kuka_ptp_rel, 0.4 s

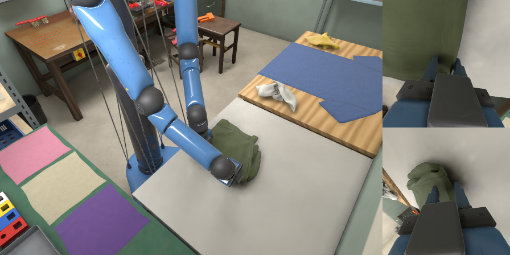R joints -1 23 46 34 -70 -8, 543 -87 184, 2 53 -85, -4 -85 -53, 40. L joints -48 7 74 -7 -74 46, 380 -73 180, 17 -1 -99, -6 -100 0, 40. Torso joints 829. Base. Camera 755 -623 1047, -43 54 -72, 80 60 -3

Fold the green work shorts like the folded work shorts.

R: PTP_REL {A1 3.43, A2 0.28, A3 -1.72, A4 3.18, A5 -1.18, A6 -4.74}
L: PTP_REL {A1 -1.67, A2 2.05, A3 -2.83, A4 -0.25, A5 0.55, A6 1.81}
